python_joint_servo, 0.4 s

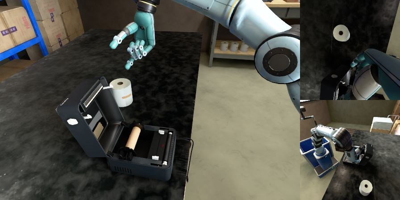R joints 0 44 -6 40 24 98 88, 1043 139 324, -1 87 -50, 13 -49 -86, 66, tips 18 -1 148, 18 114 149, 7 52 88, -12 49 76, -26 47 69. Camera 523 492 585, 60 -54 -59, -70 -72 -4
arm.servo_j([0.001, 0.762, -0.108, 0.694, 0.414, 1.706, 1.542])
arm.gripper.move(0.066)
arm.move_thumb(0.018, -0.001, 0.148)
arm.move_index(0.018, 0.114, 0.149)
arm.move_middle(0.007, 0.052, 0.088)
arm.move_ring(-0.012, 0.049, 0.076)
arm.move_little(-0.026, 0.047, 0.069)

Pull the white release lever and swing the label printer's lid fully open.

arm.servo_j([0.009, 0.762, -0.111, 0.688, 0.415, 1.719, 1.537])
arm.gripper.move(0.065)
arm.move_index(0.018, 0.113, 0.149)
arm.move_ring(-0.012, 0.048, 0.078)
arm.move_little(-0.025, 0.047, 0.071)
